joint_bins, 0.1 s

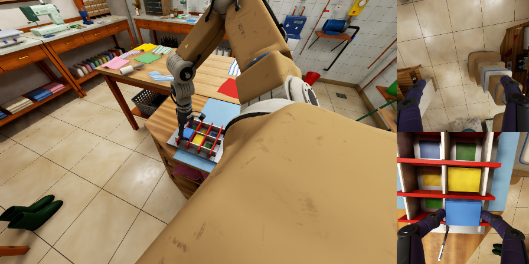R joints -50 133 19 121 -44 4 53, 305 -393 76, -1 0 -100, -11 99 0, 59, tips 0 -38 146, 0 38 147. L joints -18 146 36 111 -69 49 -122, 330 336 340, 0 0 -100, 0 -100 0, 126, tips 0 75 146, 0 -74 147. Torso joints 580. Base. Head -60 50. Camera 55 -67 565, 32 -55 -77, -87 -50 0

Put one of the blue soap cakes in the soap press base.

128 128 128 128 128 128 128 124 128 126 128 128 130 128 128 128 128 128 128 128 128 255 128 128 128 128 128 128 128 128 128 128 128 128
